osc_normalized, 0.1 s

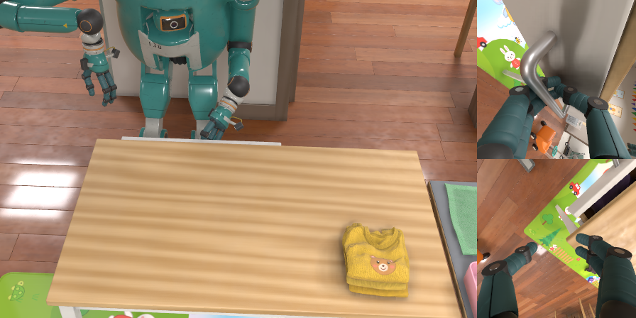R 402 -179 888, 14 0 -99, 64 77 9, 59, tips 0 -39 145, 12 38 146, -12 38 147. L 411 128 699, 71 -45 -55, 46 -29 84, 0, tips 0 5 142, 12 -2 144, -12 0 145. Base. Camera 1845 270 1993, -73 -1 -68, -4 100 2

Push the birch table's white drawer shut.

[0.000, 0.000, 0.000, 0.000, 0.000, 0.000, 0.05, 0.000, 0.000, 0.000, 0.000, 0.000, 0.000, 0.000, 0.000, 0.000, 0.000, 0.000, 0.000, 0.000, 0.000, 0.000, 1.00, 0.000, 0.000, 0.000, 0.000, 0.000, 0.000, 0.000, 0.015, 0.002, 0.000, 0.000, 0.000]
